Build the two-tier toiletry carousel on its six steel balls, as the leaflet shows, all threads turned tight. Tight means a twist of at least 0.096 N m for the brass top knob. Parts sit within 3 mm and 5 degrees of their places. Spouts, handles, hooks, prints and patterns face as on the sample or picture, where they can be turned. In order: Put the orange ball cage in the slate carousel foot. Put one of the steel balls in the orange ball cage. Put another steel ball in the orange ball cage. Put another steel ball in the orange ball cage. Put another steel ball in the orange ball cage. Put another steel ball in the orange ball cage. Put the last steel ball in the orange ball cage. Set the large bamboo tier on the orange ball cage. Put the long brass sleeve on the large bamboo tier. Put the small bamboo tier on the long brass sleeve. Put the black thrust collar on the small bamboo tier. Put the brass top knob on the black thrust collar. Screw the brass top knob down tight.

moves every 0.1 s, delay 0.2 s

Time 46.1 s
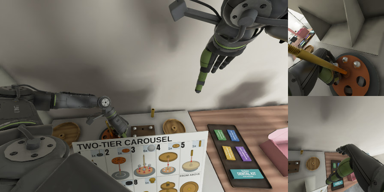C545 R542549318499600499548501588096t515488623i521606624m504606625r487607622l472604602e596519258 L465651321496600493416501554008t518469606i518438608m507455563r490457556l478459551e394566307

L500501498500499500500t500498499i500502499
L500501498500500500500t500501500i500499500
L501499498t500504501i500497500
L501490499t500506501i500495500
L503480500500498500500t499509501i499491500m500501505r500502504l500500503
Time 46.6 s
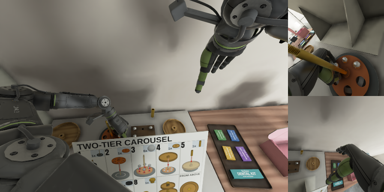C545 R542549318499600499548501588096t515488623i521606624m504606625r487607622l472604602e596519258 L465651321496600493416501554009t518470607i518437608m507455563r490457556l478459551e394566307

L514477504499492500500t499505499i499494499m500502507r500501504l500501503
L527482508498486501500t499501499m500501509r500502507l501502506
L539494512498483501500
L547504515498484501500m499499504r500500504l500500503
L550509516497484501500r500500502l500500502
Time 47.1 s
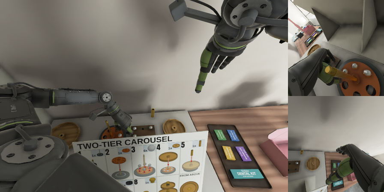C545 R542549318499600499548501588096t515488623i521606624m504606625r487607622l472604602e596519258 L473642324497599490409501541019t517477607i517429607m507457571r490459561l478460556e394564308

L550510515498484500500r500500502l500500502e532516522
L549510514499484500500m500500501e533512521
L547509514499485501500r500500502
L538507511499488500500
L527505507499491500500
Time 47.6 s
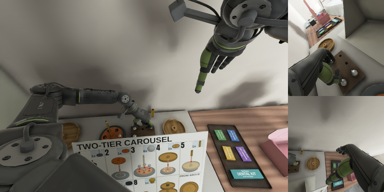C545 R542549318499600499548501588096t515488623i521606624m504606625r487607622l472604602e596519258 L500646332499599484401501512019t516476607i517429607m506456574r490459565l478461559e410573319

L513503503
L504502501
L500501499
hold
hold
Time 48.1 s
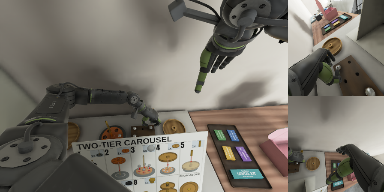C545 R542549317499600499548501588096t515488623i521606624m504606625r487607622l472604602e596518258 L510648335500598482400501502019t516476606i517429607m506456574r490459566l478461559e419576323

hold
L500507499
L500513499500499500500t501495500i501504501
L500515499
L500514499i501505500
L500509498i500505500
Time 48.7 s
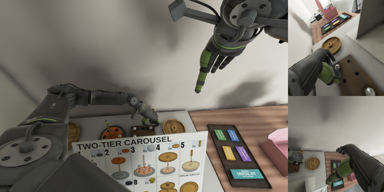C545 R542549318499600499548501588096t515488623i521606624m504606625r487607622l472604602e596519258 L510651335501598482400501501018t517476607i517430607m506456574r490459566l478461559e419578323

L501504499t500499500i500505500
Lt500499500i500505500
Lt500498500i500501500
Lt500500499i500502499
Lt500497498i501504497m500500498r500500498l501500499
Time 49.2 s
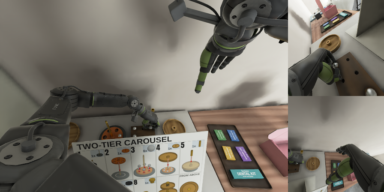C545 R542549317499600499548501588096t515488623i521606624m504606625r487607622l472604602e596519258 L510655335501598482400501501009t517471607i518437608m506456574r490459566l478461559e420580323

Lt500494497i501507496m500500497r500500497l501500497
Lm500500497
Lt501493497i501508497m500500497r500500497
L500499499m500500497r500500497l501500498
L500495499t501494498m500500497l501500498
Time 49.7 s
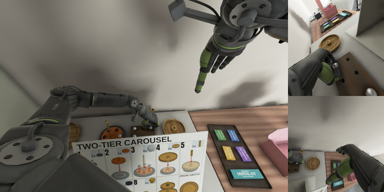C545 R542549318499600499548501588096t515488623i521606624m504606625r487607622l472604602e596518258 L510655335501598482400501501008t517470606i518438607m506456571r490460563l479460557e420580323

L500490499m500500497r500500497l500500498
L496479498501501500500t500494497m500500497l500500498
L489471497502503500500
L473475496502504500500m500500497r500499497l500499498
L457484494502504500500e467480485
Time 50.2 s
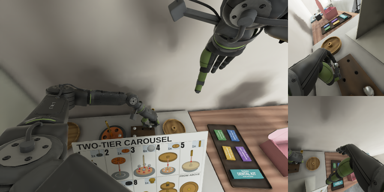C545 R542549317499600499548501588096t515488623i521606624m504606625r487607622l472604602e596519258 L508648335501599484400501502007t518469606i518438608m506456566r490460560l479460554e418577322

L449492493502504500500
L447497493502504500500m500499498r500499499l500499499
L447500493501504500500
L447501493501505500500
L449502494502505500500r499499499
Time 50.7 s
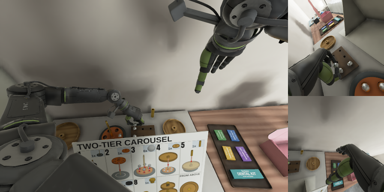C545 R542549317499600499548501588096t515488623i521606624m504606625r487607622l472604602e596519258 L484642333500599488400501510007t518469606i518438608m506456563r490459557l478459552e401567313

L452505494502504500500
L465512495502503500500
L481516497501503500500
L493512498
hold
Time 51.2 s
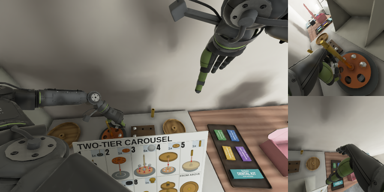C545 R542549318499600499548501588096t515488623i521606624m504606625r487607622l472604602e596519258 L460645331500600492401501517008t518469606i518438608m506455562r490458556l478459551e389559301

hold
L500500499
hold
L500501499
L500508500
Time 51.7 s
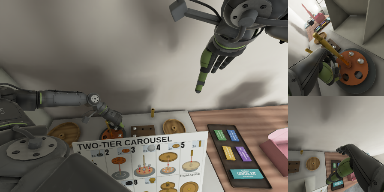C545 R542549318499600499548501588096t515488623i521606624m504606625r487607622l472604602e596519258 L459647330499600491402501518008t518469606i518438608m506455562r490458556l478459551e389560301

L501513501501501500500
L504511498501505500500
L507505495500508500500
L509501492500511500500
L510500490500512500500
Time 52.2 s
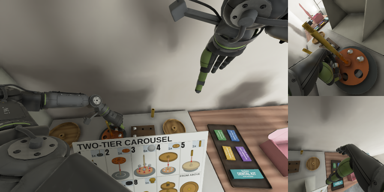C545 R542549318499600499548501588096t515488623i521606624m504606625r487607622l472604602e596519258 L460651330499600492403501522008t518469606i518438608m506455562r490458556l478459551e390562303

L510500488500512500500
L509501487500513500500
L507501487500513501500
L506501486500512501500
L504501487500510500500
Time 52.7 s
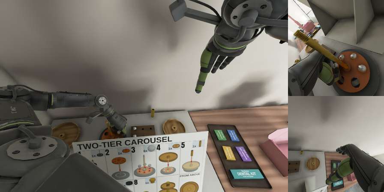C545 R542549318499600499548501588096t515488623i521606624m504606625r487607622l472604602e596519258 L464651326498600493409501541008t518469606i518438608m506455562r490458556l478459551e393565306

L502501488500509500500
hold
hold
hold
hold
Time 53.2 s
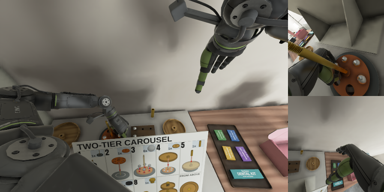C545 R542549318499600499548501588096t515488623i521606624m504606625r487607622l472604602e596519258 L465651321496600493417500556008t518469606i518438608m506455562r490458556l478459551e395567307

L500501498
hold
hold
hold
hold
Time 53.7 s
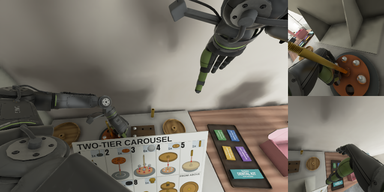C545 R542549318499600499548501588096t515488623i521606624m504606625r487607622l472604602e596519258 L465651321496600493417500556008t518469606i518438608m506455562r490458556l478459551e395567307

hold
hold
hold
L500501498500501500500
hold
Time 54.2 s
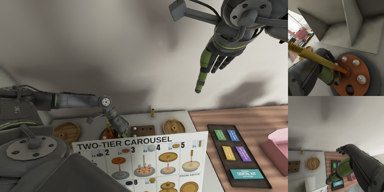C545 R542549318499600499548501588096t515488623i521606624m504606625r487607622l472604602e596519258 L465651321496600493417500556008t518469606i518438608m506455562r490458556l478459551e395567307

L500501498500500500500
hold
hold
hold
hold
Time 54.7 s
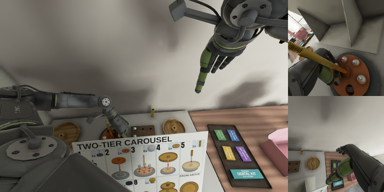C545 R542549318499600499548501588096t515488623i521606624m504606625r487607622l472604602e596519258 L465651321496600493417500556007t518469606i518438608m506455562r490458556l478459551e395567307

L500501498500499500500t500497499i501504499
Lt500501500i500499500
Lt500503500i500498500
L500500499500501500500t500505501i499496500
L501492499t500508501i499492499m500501503r500501502l500501502
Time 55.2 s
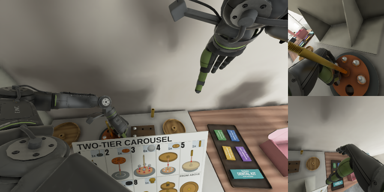C545 R542549318499600499548501588096t515488623i521606624m504606625r487607622l472604602e596519258 L465651321496600493417501556009t517470606i518437608m506455562r490458556l478459551e394567307

L504483500t499505500i499493500m500501506r501503503l501503503
L515481500499503502500m500500507r500502506l501502505e507498508
L529486500497506503500t500500499i500499500m500500506r500501504l500501503e520505520
L540499500496507503500m500500506r500500503l500500502
L541511500496505503500r500500502l500500502
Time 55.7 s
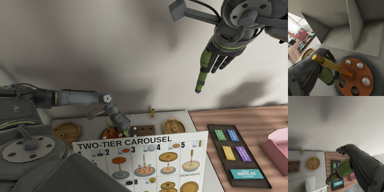C545 R542549318499600499548501588096t515488623i521606624m504606625r487607622l472604602e596519258 L470645321494599492419500559019t517477607i517429608m506456569r490460561l479461555e395566308

L533513500497504502500r500500502l501501502
L523510499499503501500m500500501r500500502l501500502
L511505498r500500502l501500502
L503502498r500500502
hold
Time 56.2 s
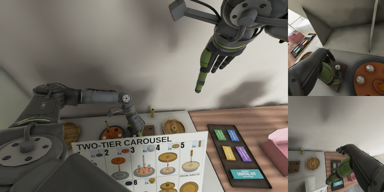C545 R542549317499600499548501588096t515488623i521606624m504606625r487607622l472604602e596518258 L486648321489599487425501566019t517477606i517429608m506456574r490460564l479461558e411574319

hold
L501506500
L501512501t500495500i500505500
L501515500
L500513499
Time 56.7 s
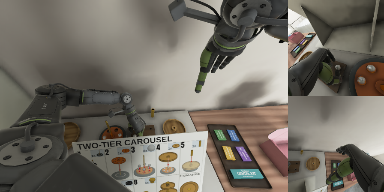C545 R542549318499600499548501588096t515488623i521606624m504606625r487607622l472604602e596519258 L486650322490599487424501565019t517477606i517429608m506456574r490460566l479461559e412575320

L500509498i500505500
L500504499t500499500i500505500
Lt501498500i501505500
Lt501497500i501505500
Lt500499500i500501500
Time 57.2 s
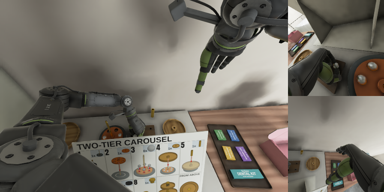C545 R542549318499600499548501588096t515488623i521606624m504606625r487607622l472604602e596518258 L486655322490599487424501566010t517472606i518437608m506457574r490460566l479461559e413577320

Lt500498499i500503498m500500499r500500499
Lt500495497i501506496m500500497r500500497l500500498
Lt500493497i501508496l501500497
Lt500494497m500500497r500500497
L501500499t501493497i502509496m500500497r500500497l501499497
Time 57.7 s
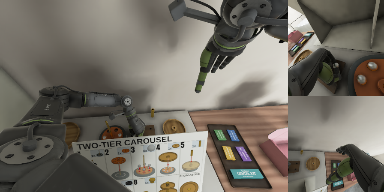C545 R542549318499600499548501588096t515488623i521606624m504606625r487607622l472604602e596518258 L486655322490599487424501566008t518470606i518438608m506456572r490460564l479461558e413577320

L501496499m500500497r500500497
L500490499500499500500t500493497m500500497r500500497l500500498
L498482499500495500500m500500497r500500497l500500498
L495475500500491500500
L484476502500486500500m500500497r500499498l500499498
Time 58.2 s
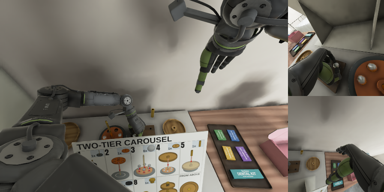C545 R542549318499600499548501588096t515488623i521606624m504606625r487607622l472604602e596518258 L486652322490599487423501564007t518469607i519438608m506456568r490460560l479461554e413576320

L472482504500482500500
L461490506500481500500
L454496508500481500500m500499498r499499499l500499499
L452498508500481500500
L453500508500481500500
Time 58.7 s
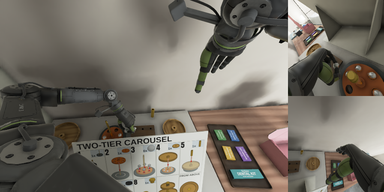C545 R542549318499600499548501588096t515488623i521606624m504606625r487607622l472604602e596519258 L472642325494599484408501539007t518469607i519438608m506456564r490459558l479460552e398567311

L456504507500481500500r500499499l500499499
L462509506500482500500
L476512503500486501500
L489513501500490501500
L497509500500494500500
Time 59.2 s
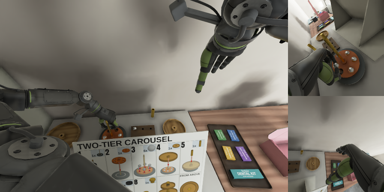C545 R542549318499600499548501588096t515488623i521606624m504606625r487607622l472604602e596519258 L450644329500599483400501505008t518469607i519438608m506455563r490458556l478458551e386556297

hold
hold
hold
L501507498
L501513498
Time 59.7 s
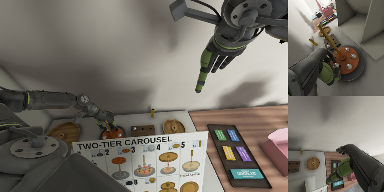C545 R542549318499600499548501588096t515488623i521606624m504606625r487607622l472604602e596519258 L448647329501599483400501498008t518469607i519438608m506455563r490458556l478458551e385555296

L503511500
L505506502
L504502502
hold
hold
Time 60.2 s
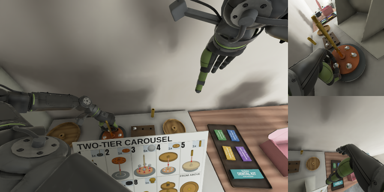C545 R542549318499600499548501588096t515488623i521606624m504606625r487607622l472604602e596519258 L449651330501598483400501498008t518469607i519439608m506455563r490458556l478458551e386557298

hold
hold
hold
hold
hold
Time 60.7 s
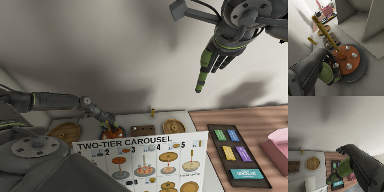C545 R542549318499600499548501588096t515488623i521606624m504606625r487607622l472604602e596519258 L450651330501599483400501498008t518469607i519438608m506455563r490458556l478458551e386558298

Lt501493497i501508497r500499500
Lt500497498i500504498
L501501498500499500500t500501500i500499500r500501500
L501501498500500500500t500503500i500498500r500501500
L500499499t499505500i500496500
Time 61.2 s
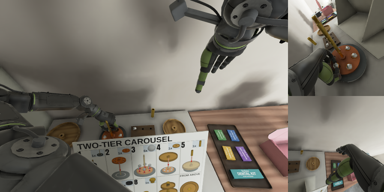C545 R542549318499600499548501588096t515488623i521606624m504606625r487607622l472604602e596519258 L450651330501599483400501498008t518470607i518438608m506455563r490457556l478458551e387558298

L500490500t499508501i499491500m500501503r500501502l500501502
L503480499t499506500m500501507r500501503l500501503
L518479500500501500500t500502500i499496500m500502507r500501507l501502506
L535485503t500499499m500500506l500501504
L546497504500501501500m500500505
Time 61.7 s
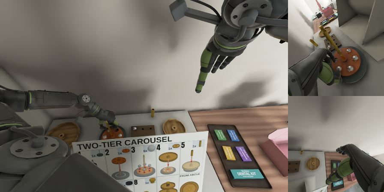C545 R542549318499600499548501588096t515488623i521606624m504606625r487607622l472604602e596519258 L451645330501599483400501499020t517478607i518429608m506457567r490459558l478459553e385556297

L550507505501501501500m500499504r500500503l500500502e521520526
L551512504501502500500e525519528
L549511504r500500502
L538509502l501500501
L527506501r500500501
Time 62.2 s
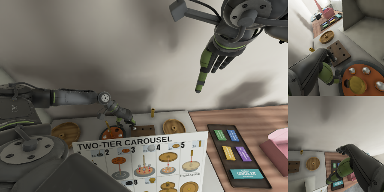C545 R542549318499600499548501588096t515488623i521606624m504606625r487607622l472604602e596519258 L476646333500599483400500502019t517477606i517430608m506456574r490460565l478460558e394564307

L513504500l500500501
L504502499
Ll500501501
hold
L500501499
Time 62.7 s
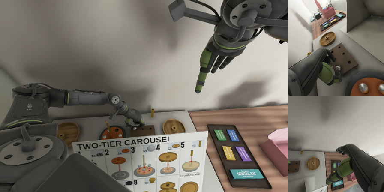C545 R542549317499600499548501588096t515488623i521606624m504606625r487607622l472604602e596519258 L486649334500599483400501501019t517476606i517430608m506456574r490460566l478460559e402570314

L500506500
L499512500t500495500i500505500
L499514500
L500513500500500500500i500505500
L501509499i501505500
Li501505500
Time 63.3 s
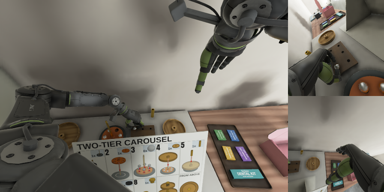C545 R542549318499600499548501588096t515488623i521606624m504606625r487607622l472604602e596519258 L485653334500599483400501501014t517473606i517433608m506456574r490460566l478461560e403571314

L500501498t501498500i501506500
Lt501497500i500500499
Lt500499499i500502498
Lt500497498i501505497m500500498r500500498l501499498
Lt500494497i501508496m500500497r500500497
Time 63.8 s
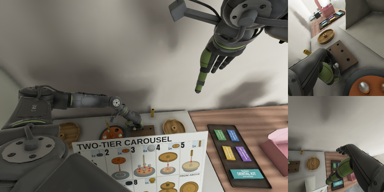C545 R542549318499600499548501588096t515488623i521606624m504606625r487607622l472604602e596519258 L486655334501599483400501501009t517471607i518438609m506456574r490460566l478461560e403572314

Lm500500497l501500497
Lt500493497i501509497m500500497r500500497l500500497
Lm500500497r500500497
L500496499m500500497r500500497l500500498
L500491499500501500500m500500497r500500497l501499498
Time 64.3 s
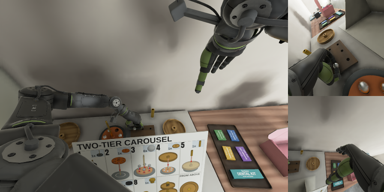C545 R542549318499600499548501588096t515488623i521606624m504606625r487607622l472604602e596519258 L485655334500599483400501501008t517470606i518438607m506456571r490460563l479461557e403572314

L497480499501503500500
L491472498502506499500m500500497r500499497l500499498
L475474496503509499500
L460482493503510500500i502509495m500500497l500500498
L452492492503510500500
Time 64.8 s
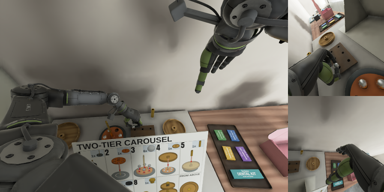C545 R542549318499600499548501588096t515488623i521606624m504606625r487607622l472604602e596519258 L483647334500599484400501506007t517469607i518438609m506456566r490460559l479459553e400569313

L452502493503510499500m500499498r499499499l500499499
L465513495503510499500
L481520497502508500500
L493521498501505501500r500499499
L498518499
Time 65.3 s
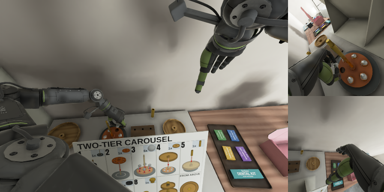C545 R542549318499600499548501588096t515488623i521606624m504606625r487607622l472604602e596519258 L461644332499600491403502525008t517469607i518438608m506455563r490459557l478459551e390561303

L500510498
L500503498
hold
hold
R509505493501500501500e508497491 L500500499500499500500t500495498i501507497r500499500
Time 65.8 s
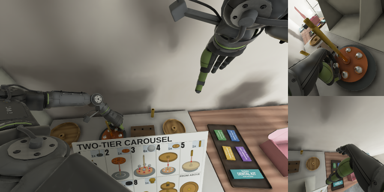C545 R542549318499600499548501588096t515488623i521606624m504606625r487607622l472604602e596519258 L459651331498600492404501529008t517469607i518438608m506455563r490458556l478458551e391563304

R519509488502500503500e520498480 Lt500498499i500502499r500499500
R531513481503500505500e532507471 Lt500501500i500499500r500501500
R539516476503500505500 L501499498r500501500
R543518473503500506500 L501489498t500504501i500498500
R542518474504500506500 L503477499501500500500t500505500i500496500
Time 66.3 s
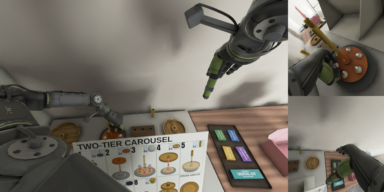C545 R550552313496600502548500588096t515488623i521606624m504606625r487607622l472604602e605520250 L459652331498600492404501528008t517470607i518438609m506455563r490457556l478458551e391563304

R541519474504500506500 L511467498502499500500t499511500i499488499m500501505r500500503l500501501
R539518475503500505500 L523461497503498501500i498489499m500501506r500501504l501502505
R532514480502500504500 L533462495504498501500m500500507r500501507l500501504
R522510486501500503500 L540466494504498501500m500500506l500501503
R511506493501500502500 L543469495503497501500m500500505r500501504l500500502
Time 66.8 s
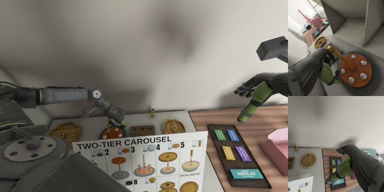C545 R571561301485598509548500588096t515488623i521606624m504606625r487607622l472604602e624535226 L464638331498600495404499527023t517480607i517427608m506456567r490459559l478459553e389559302

L543470495503497501500r500500502e515503519
L542470494502499500500t500499500m500500502r500500502l500500502
L543470494502500500500
R500500498 L543471494501501500500l500500502
L545471494500502499500
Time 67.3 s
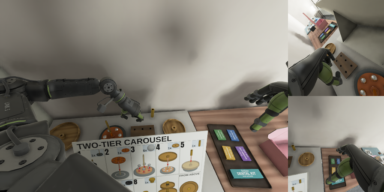C545 R577564297481598510548500588096t515488623i521606624m504606625r487607622l472604602e626539217 L486620328496600501403496523026t516482607i516425608m506456573r490460565l478460557e396561311

L545472495498501500500
L545473495498501500500e543495527
L545473496498501500500l501501501
L545473496498501500500
L545473496498501500500
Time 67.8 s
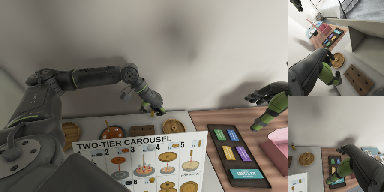C545 R577564297482598510548500588096t515488623i521606624m504606625r487607622l472604602e626539217 L508605326496600500403496525026t516481607i516425608m506456574r490460566l478460559e415562325

L544473497498501499500
L543472497497501498500
L541473498497501498500
L532479498498501498500e534487504
L523485498
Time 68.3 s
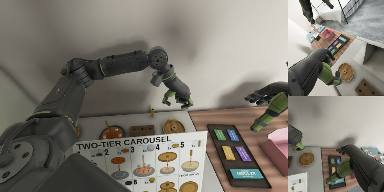C545 R577564297482598510548500588096t515488623i521606624m504606625r487607622l472604602e626539217 L534589324496600495404498528026t516481607i516425608m506456574r490460566l479461560e440557334

L511493499499500499500
hold
L498501500500500499500
hold
hold
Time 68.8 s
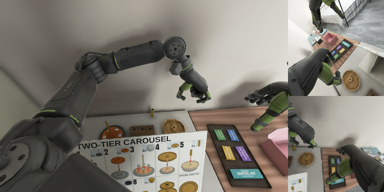C545 R577564297481598510548500588096t515488623i521606624m504606625r487607622l472604602e626538217 L545581324498600492404500529026t516481607i516425608m506456574r490460566l479461560e451553335

hold
R499501499 L498501500
hold
R498501499
hold
R499501499
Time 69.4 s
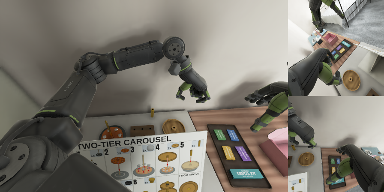C545 R577564297481598510548500588096t515488623i521606624m504606625r487607622l472604602e626538217 L545581324498600492404501529026t516481607i516425608m506456574r490460566l479461560e451554335

hold
B500500502
B499500508
B498499516
B498498525
L498500499 B497498533
